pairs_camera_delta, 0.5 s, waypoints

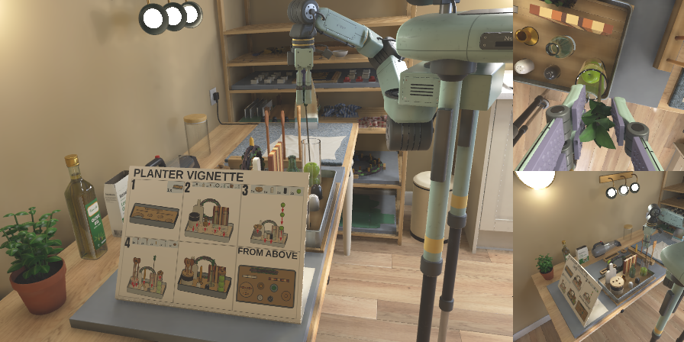R 144 -228 1321, 5 92 38, 4 -39 92, 25. Base. Camera 625, -7 -93 -37

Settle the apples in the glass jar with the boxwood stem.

position x=+1 y=+15 z=+11 rotation rx=+0.2 ry=+0.0 rz=+0.0 grip=-12 | base forward=+0 left=+0 turn_left=+0.0
